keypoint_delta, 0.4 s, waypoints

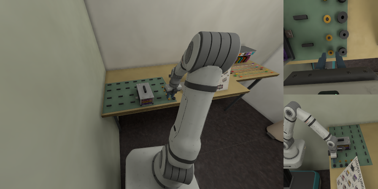R 230 565 527, -1 100 0, 98 1 19, 29. Camera 1456, 0 72 70, 100 0 0

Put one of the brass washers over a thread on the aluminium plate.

R500517500
